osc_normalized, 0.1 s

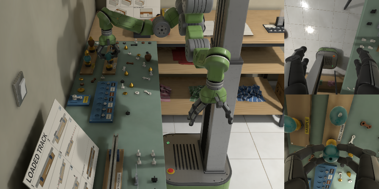R 505 -168 88, 0 0 -100, -98 -22 0, 27, tips 18 -23 130, 18 20 130, -18 20 130, -18 -23 131. L 54 565 209, 0 0 -100, 100 7 0, 126, tips 18 74 147, 18 -74 147, -18 -74 147, -18 74 147. Base. Camera 305 1602 1016, 0 -83 -56, -100 0 -1

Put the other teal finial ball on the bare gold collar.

[0.006, 0.000, -0.049, 0.000, 0.000, 0.000, 0.80, 0.000, 0.000, 0.000, 0.000, 0.000, 0.000, 0.000, 0.000, 0.000, 0.000, 0.000, 0.000, 0.000, 0.000, 0.000, 0.000, 0.000, 0.000, -1.00, 0.000, 0.000, 0.000, 0.000, 0.000, 0.000, 0.000, 0.000, 0.000, 0.000, 0.000, 0.000, 0.000, 0.000, 0.000]
